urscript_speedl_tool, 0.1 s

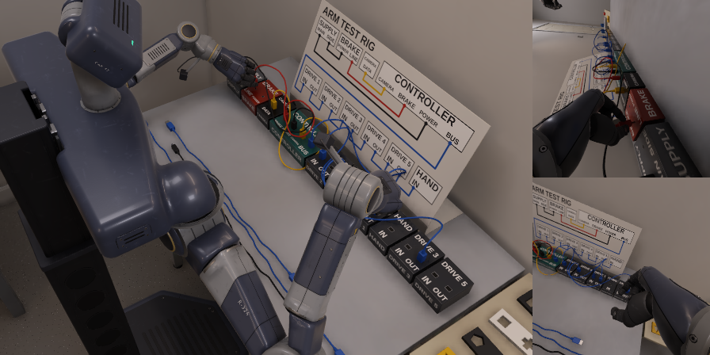R 180 804 658, -18 94 29, 84 0 54, 15, tips 15 26 125, 15 68 125, 6 43 74, -10 41 66, -22 39 60. L -35 1043 1320, 66 67 34, -53 9 84, 0, tips 15 -36 124, 16 -56 125, 6 -45 63, -10 -43 56, -22 -42 51. Base. Camera 1117, 0 74 67, 100 0 0

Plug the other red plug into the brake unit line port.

speedl(in_tool([0.000, 0.000, 0.000, 0.00, 0.00, 0.00]), a=5) # right
rq_move(216) # right
set_thumb([0.000, 0.000, 0.000]) # right
set_index([0.000, 0.000, 0.000]) # right
set_middle([0.000, 0.000, 0.000]) # right
set_ring([0.000, 0.000, 0.000]) # right
set_little([0.000, 0.000, 0.000]) # right
speedl(in_tool([0.031, 0.005, 0.027, 0.11, -0.03, -0.11]), a=5) # left
rq_move(255) # left
set_thumb([0.000, 0.000, 0.000]) # left
set_index([0.000, 0.000, 0.000]) # left
set_middle([0.000, 0.000, 0.000]) # left
set_ring([0.000, 0.000, 0.000]) # left
set_little([0.000, 0.000, 0.000]) # left
set_base([0.000, 0.000, 0.00])
